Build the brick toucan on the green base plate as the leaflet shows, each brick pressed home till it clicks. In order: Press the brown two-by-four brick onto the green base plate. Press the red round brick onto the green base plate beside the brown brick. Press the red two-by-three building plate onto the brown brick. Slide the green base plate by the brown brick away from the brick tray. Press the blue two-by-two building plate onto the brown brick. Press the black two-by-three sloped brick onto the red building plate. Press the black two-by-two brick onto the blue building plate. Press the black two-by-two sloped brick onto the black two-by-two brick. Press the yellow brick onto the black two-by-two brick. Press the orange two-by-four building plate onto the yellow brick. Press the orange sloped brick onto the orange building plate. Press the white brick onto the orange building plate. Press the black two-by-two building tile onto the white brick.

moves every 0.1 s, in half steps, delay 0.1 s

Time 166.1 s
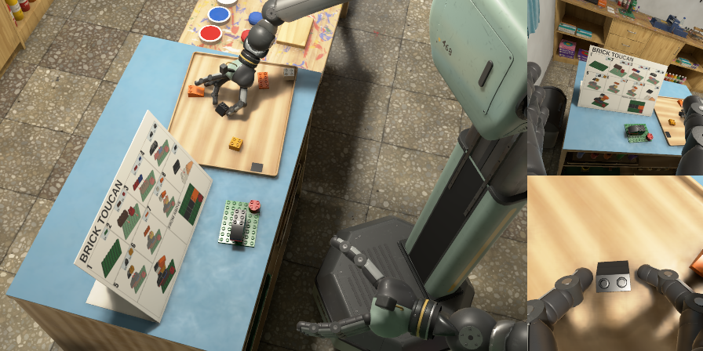C558 R479840524452574453430500571042t500469645i523602629m500529646r477603629e577746553 L534725337412525540534473590126t500576645i523426647m500426647r477426647e655747332

Rt500505500m500496500
Rt500505500m500496500
Rt500505500m500496500
Rt500505500m500496500
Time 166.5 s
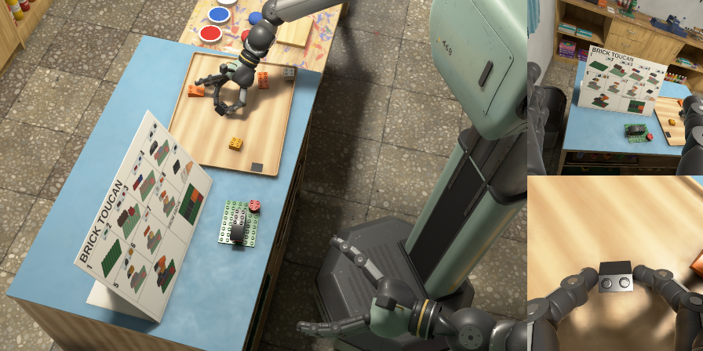C558 R479840524452574453430500571030t500476645i523602629m500524646r477603629e577746553 L534725337412525540534473590126t500576645i523426647m500426647r477426647e655747332

Rt500501500m500500501
Rt500507498i500498502m500488497r500497502
Rt500515494i500495504m500476490r500494505
Rt500520491i500494505m500468485r500494505
R503496499i500494505m500471487r500494505
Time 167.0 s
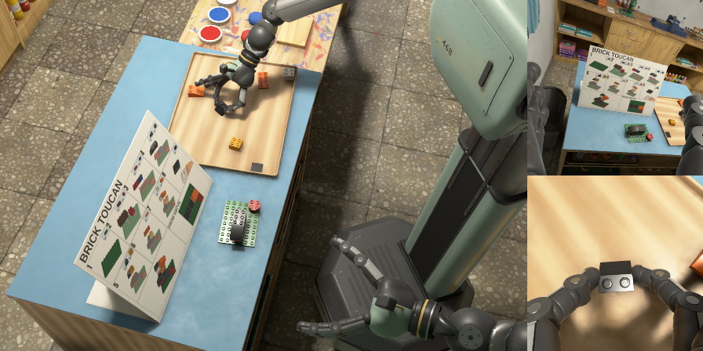C558 R479840524452574453430500571026t500478645i523599632m500521646r477599632e577746553 L534725337412525540534473590126t500576645i523426647m500426647r477426647e655747332

R503488499t500521492i500494505m500470487r500494505
R502478501i500493505m500469486r500493505
R500470500i500493504r500493504
R500462500i500493504r500494504e509484521
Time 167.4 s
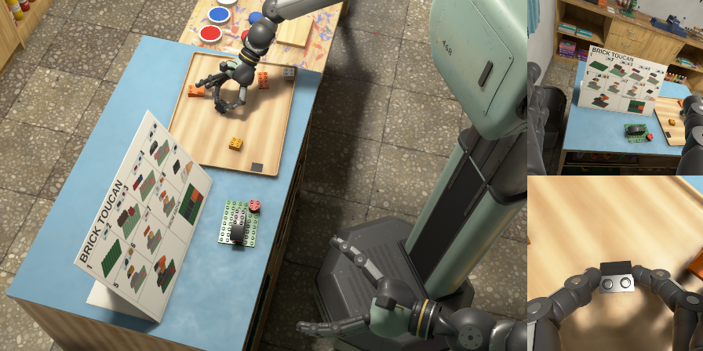C558 R479837524452574453430500571025t500479644i523592637m500522646r477592638e578745554 L534725337412525540534473590126t500576645i523426647m500426647r477426647e655747332

R502456501i500493504r500493504e512480524
R502464501i500493504r500493504
R502482501i500493504r500495503
Rt500520492i500493503r500496502
